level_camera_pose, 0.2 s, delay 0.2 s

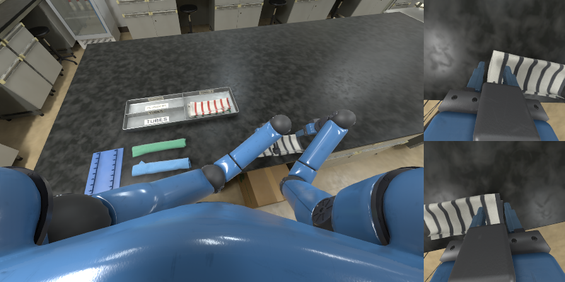R 485 635 410, -4 95 32, 99 0 10, 44. L 245 635 385, -3 95 32, 99 0 10, 44. Base. Head 0 60. Camera 1489, 0 87 50, 100 0 0
R621659352496595532599500510044 L561659346497595532599500510044 B500500500 E500500

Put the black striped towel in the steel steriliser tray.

R622666348497596527600500510046 L563666342497596527600500510047
